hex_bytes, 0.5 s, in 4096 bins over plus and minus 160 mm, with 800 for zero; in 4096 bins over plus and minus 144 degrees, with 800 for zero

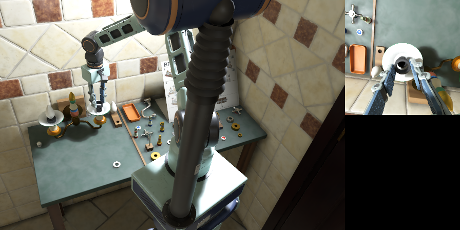R -242 864 1023, 0 100 0, -66 0 -75, 35. Base. Camera 1049, 6 67 74, 100 -9 0

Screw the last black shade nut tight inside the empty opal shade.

7F37FA89B800800800C8B800800800
